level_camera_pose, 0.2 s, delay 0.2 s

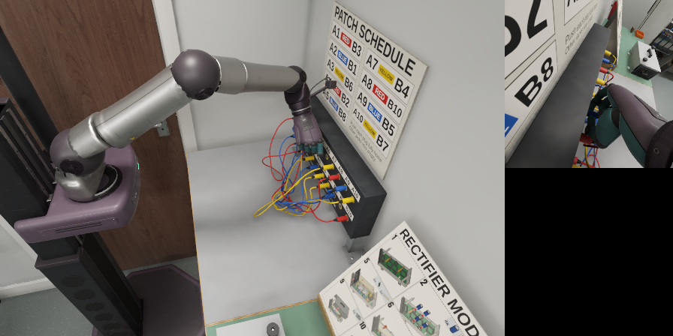R 196 641 755, 27 95 19, 14 15 -98, 0, tips 12 38 105, 18 59 108, 7 45 63, -10 43 56, -22 42 51. Base. Camera 836, -1 69 73, 100 1 0
R549660439527595519514515402000t500500500i500500500m500500500r500500500l500500500 B500500500

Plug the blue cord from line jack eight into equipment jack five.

R548660438537591520515515402000t509526481i507472477 B501500500
